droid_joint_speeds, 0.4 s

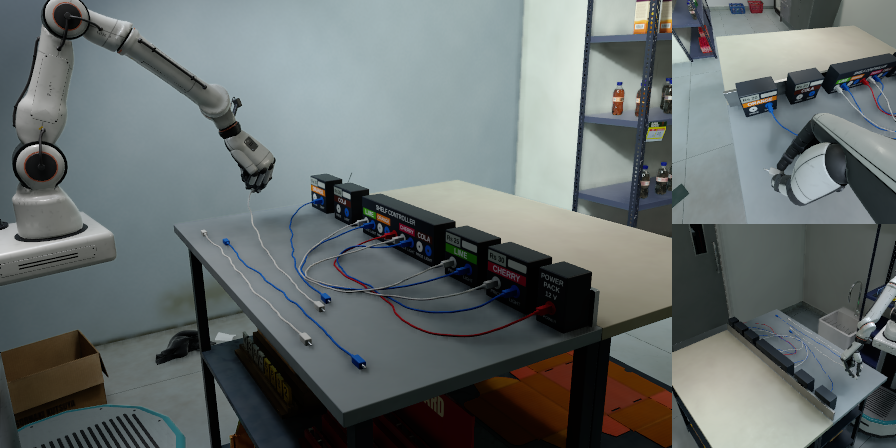R joints 8 12 117 -7 30 47, 634 -25 106, 10 49 -87, 58 -74 -34, 0, tips 22 52 177, 23 81 178, 9 64 89, -14 61 79, -31 59 72. Torso joints 527. Base. Camera -208 -1604 492, 56 78 -28, 80 -60 -4

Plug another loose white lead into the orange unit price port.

[-0.19, 0.12, -0.13, -0.86, 0.09, 1.35, 1.00, 0.000, 0.000, 0.000, 0.000, 0.000, 0.000, 0.000, 0.000, 0.000, 0.000, 0.000, 0.000, 0.000, 0.000, 0.000, 0.000, 0.000, 0.000, 0.000]
